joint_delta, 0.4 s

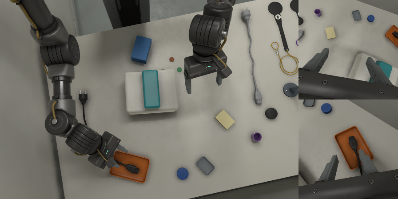R joints 17 0 12 81 -53 -63 -4, 590 -193 114, 46 33 -82, 69 -71 11, 50. L joints 7 10 -29 132 -12 -107 -138, 436 146 258, 50 0 -87, 0 -100 0, 90. Torso joints 945. Base. Camera 536 -56 984, -14 3 -99, 27 96 -1

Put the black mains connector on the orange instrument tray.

R458486534582453505513500 L501500499500499500502500 B500500500
